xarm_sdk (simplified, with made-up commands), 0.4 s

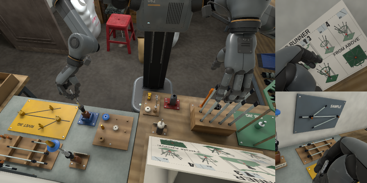R 547 -382 239, 30 15 -94, 53 -85 4, 7, tips 16 33 124, 24 56 125, 6 57 125, -14 42 56. L 588 142 430, 0 0 -100, -100 0 0, 96, tips 17 13 122, 29 -106 123, 6 -107 125, -18 -107 121. Base. Camera 887 -69 778, -58 -6 -82, -8 100 -1
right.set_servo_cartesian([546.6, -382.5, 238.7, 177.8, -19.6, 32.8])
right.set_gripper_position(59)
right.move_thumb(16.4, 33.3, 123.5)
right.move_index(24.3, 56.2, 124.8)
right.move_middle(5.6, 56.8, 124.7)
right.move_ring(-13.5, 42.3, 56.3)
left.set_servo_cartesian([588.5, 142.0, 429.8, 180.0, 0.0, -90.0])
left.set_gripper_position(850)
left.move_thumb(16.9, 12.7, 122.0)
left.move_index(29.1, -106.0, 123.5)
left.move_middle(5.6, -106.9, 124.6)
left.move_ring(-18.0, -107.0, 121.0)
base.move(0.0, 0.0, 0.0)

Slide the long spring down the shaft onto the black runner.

right.set_servo_cartesian([545.8, -382.4, 189.9, 177.9, -23.0, 32.6])
right.set_gripper_position(0)
right.move_thumb(15.9, 44.6, 120.4)
right.move_index(24.3, 50.9, 122.6)
right.move_middle(5.6, 50.9, 122.2)
right.move_ring(-13.5, 42.9, 56.4)
left.set_servo_cartesian([589.6, 142.2, 429.2, 180.0, 0.0, -89.9])
base.move(0.1, 0.0, 0.0)
